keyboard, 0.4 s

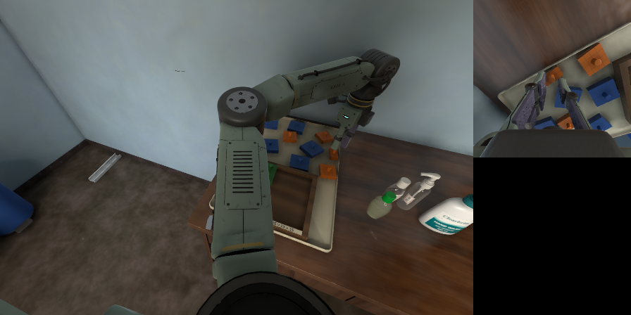R 336 451 495, 0 100 0, -78 0 -62, 23. Base. Camera 516, 0 73 69, 100 0 0

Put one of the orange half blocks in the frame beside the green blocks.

> f19 w1
